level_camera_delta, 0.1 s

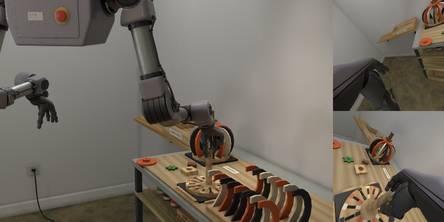R 168 525 1606, 1 100 1, 49 -1 87, 33, tips 15 23 124, 23 71 125, 5 71 125, -11 40 66, -27 37 59. L -526 438 1773, 0 100 0, -29 0 -96, 96, tips 15 12 123, 26 -105 124, 5 -106 125, -16 -106 122, -40 -102 103. Base. Camera 697, 0 21 98, 100 0 0

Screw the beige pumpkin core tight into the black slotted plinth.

R501499500501445500500t500499500i500500500m500501500r500501500l500500500 L500500500500500500500 B500500500
